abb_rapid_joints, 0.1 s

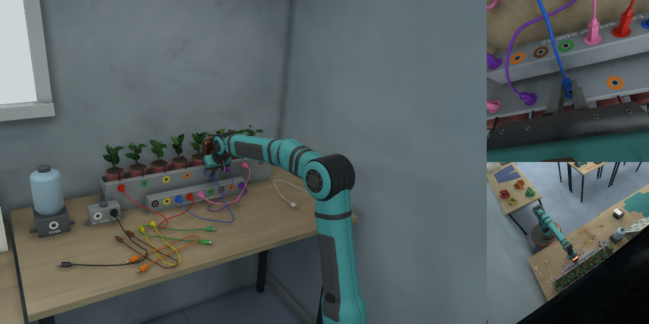R joints 6 12 91 -4 41 7, 901 -96 118, 56 -10 -82, 18 98 0, 16. Camera -440 917 910, 68 -61 -40, -65 -76 5
MoveAbsJ [5.8,12.4,91.3,-4.0,41.4,6.6], vmax, fine, tool0;
g_MoveTo 16.2;

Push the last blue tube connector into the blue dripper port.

MoveAbsJ [5.9,13.5,90.1,-4.0,40.6,6.6], vmax, fine, tool0;
g_MoveTo 0.2;
